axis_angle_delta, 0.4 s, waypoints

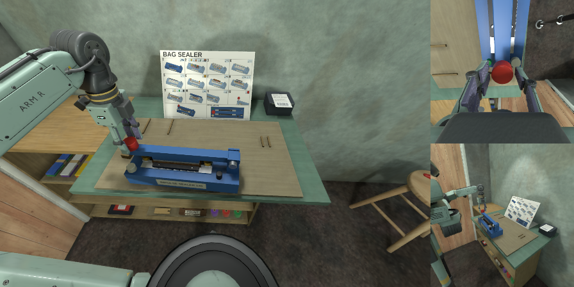R 591 240 163, 0 0 -100, -99 14 0, 51. Base. Camera 236 -3 518, 69 -2 -73, -4 -100 0

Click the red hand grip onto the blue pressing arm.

position: 0.0 -0.1 2.5; rotation: -0.83 0.40 -0.39 0.1
base: 0.0 0.0 0.0
